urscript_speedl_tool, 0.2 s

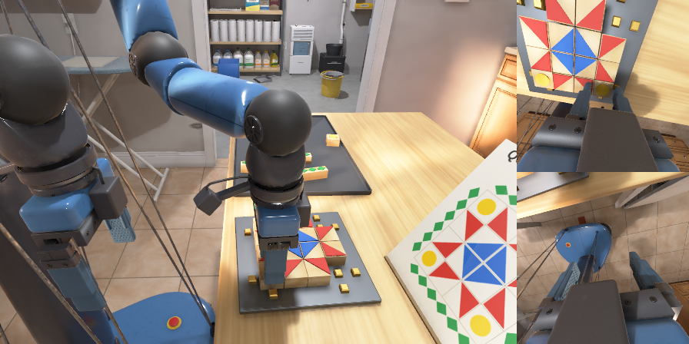R -182 298 271, 10 99 0, 2 0 -100, 94. L 24 358 330, 0 100 0, 10 0 -100, 42. Base. Camera 406, 1 52 85, 100 -1 0

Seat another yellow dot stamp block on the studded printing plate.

speedl(in_tool([0.000, 0.000, 0.000, 0.00, 0.00, 0.00]), a=5) # right
rq_move(0) # right
speedl(in_tool([0.003, -0.044, -0.079, 0.01, 0.00, -0.09]), a=5) # left
rq_move(142) # left
set_base([0.000, 0.000, 0.00])
